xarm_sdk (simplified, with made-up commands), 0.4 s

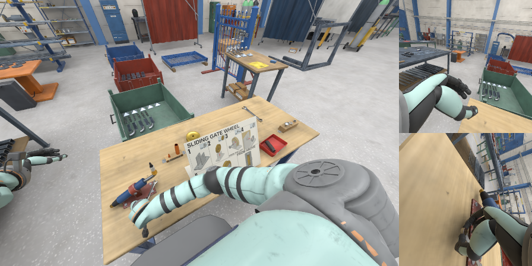R 365 99 4, 26 -34 -90, 64 76 -10, 3, tips 15 26 90, 16 48 92, 5 36 55. L 521 257 337, 50 -61 -61, -77 -64 0, 26, tips 13 -20 104, 20 -58 105, 5 -59 106. Base. Head -29 46. Camera 64 -36 713, 61 -33 -72, -48 -88 0
right.set_servo_cartesian([365.0, 99.0, 4.3, -173.4, 24.6, 142.8])
right.set_gripper_position(37)
right.move_thumb(14.9, 26.1, 90.2)
right.move_index(16.2, 48.0, 91.9)
right.move_middle(5.2, 36.4, 55.2)
left.set_servo_cartesian([520.6, 257.0, 337.1, -179.8, -52.1, -50.5])
left.set_gripper_position(269)
left.move_thumb(13.0, -20.3, 104.5)
left.move_index(19.9, -58.1, 105.3)
left.move_middle(5.0, -58.7, 105.5)
base.move(0.0, 0.0, 0.0)
head.move(-28.6, 45.8)

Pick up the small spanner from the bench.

right.set_servo_cartesian([364.2, 99.2, 47.7, -178.0, 24.8, 141.0])
right.set_gripper_position(0)
right.move_thumb(15.6, 34.3, 86.4)
right.move_index(17.2, 39.3, 87.1)
right.move_middle(5.2, 37.0, 53.2)
left.set_servo_cartesian([520.6, 256.8, 337.2, -179.8, -52.1, -50.5])
left.move_thumb(13.2, -20.4, 104.5)
left.move_index(20.1, -58.5, 105.7)
base.move(0.0, -0.1, 0.0)
head.move(-28.6, 45.7)
